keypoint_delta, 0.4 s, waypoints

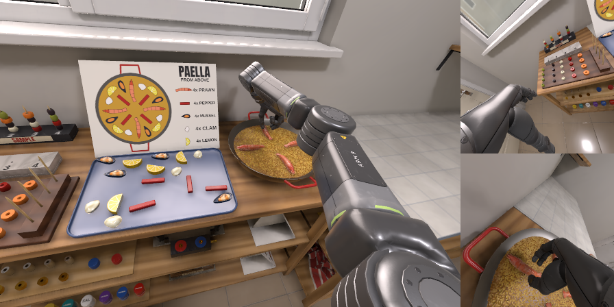R 192 409 666, -1 100 0, 98 1 19, 26, tips 15 26 124, 24 67 126, 6 67 125, -10 40 66, -22 39 60. L -544 238 -46, 0 100 0, 62 0 -78, 96, tips 15 12 123, 21 -106 124, 4 -106 125, -13 -107 122, -28 -104 102. Base. Head -39 34. Camera 479, 6 65 76, 100 -10 0

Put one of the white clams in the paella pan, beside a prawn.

R373479411484501496516501506t500492500i500508500m500508500r500500500l500500500 L500500500500500500500500500 B500500500 E501500
